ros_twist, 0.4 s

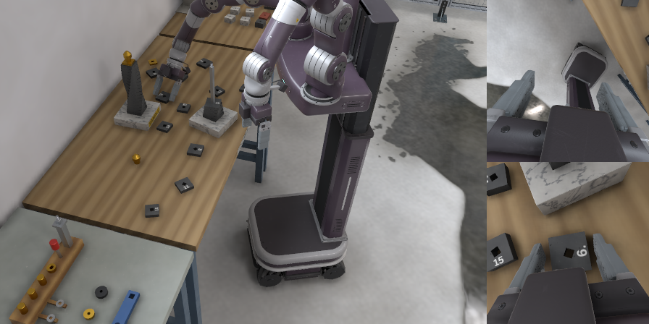R 576 -266 19, 41 53 -75, 79 -61 1, 73. L 302 358 323, 1 0 -100, 29 -96 0, 94. Base. Camera 496 1361 1224, -11 -70 -71, -99 14 2

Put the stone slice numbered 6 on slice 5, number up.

right_twist: {linear: {x: 0.001, y: 0.000, z: 0.000}, angular: {x: 0.00, y: 0.00, z: -0.02}}
right_gripper: {position: 0.046}
left_twist: {linear: {x: 0.000, y: 0.000, z: 0.000}, angular: {x: 0.00, y: 0.00, z: 0.00}}
left_gripper: {position: 0.094}
cmd_vel: {linear: {x: 0.000, y: 0.000}, angular: {z: 0.000}}
